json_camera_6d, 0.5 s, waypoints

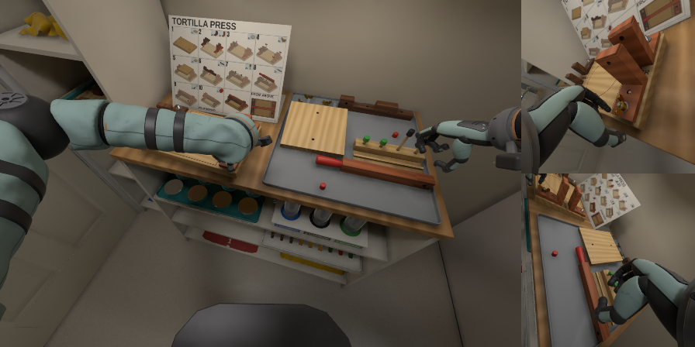R 342 -29 424, 0 61 80, -33 -75 57, 14, tips 14 21 90, 14 58 92, 5 37 62. L -98 -25 564, 0 60 80, 61 63 -48, 26, tips 13 -12 104, 12 -66 105, 6 -36 63. Base. Camera 497, 0 -61 -80
{"right": {"position": [0.342, -0.029, 0.424], "rotation": [-0.944, 0.264, -0.198, -0.330, -0.751, 0.572], "gripper": 0.014, "thumb": [0.014, 0.021, 0.090], "index": [0.014, 0.058, 0.092], "middle": [0.005, 0.037, 0.062]}, "left": {"position": [-0.098, -0.025, 0.564], "rotation": [0.791, -0.489, 0.368, 0.612, 0.630, -0.479], "gripper": 0.026, "thumb": [0.013, -0.012, 0.104], "index": [0.012, -0.066, 0.105], "middle": [0.006, -0.036, 0.063]}, "base": [0.000, 0.000, 0.000]}

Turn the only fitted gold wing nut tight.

{"right": {"position": [0.343, -0.029, 0.425], "rotation": [-0.944, 0.264, -0.197, -0.329, -0.751, 0.572], "gripper": 0.014, "thumb": [0.014, 0.021, 0.090], "index": [0.014, 0.058, 0.091], "middle": [0.005, 0.037, 0.061]}, "left": {"position": [-0.088, -0.044, 0.586], "rotation": [0.792, -0.488, 0.368, 0.611, 0.631, -0.478], "gripper": 0.016, "thumb": [0.013, -0.018, 0.104], "index": [0.013, -0.060, 0.105], "middle": [0.006, -0.036, 0.062]}, "base": [0.000, 0.000, 0.000]}
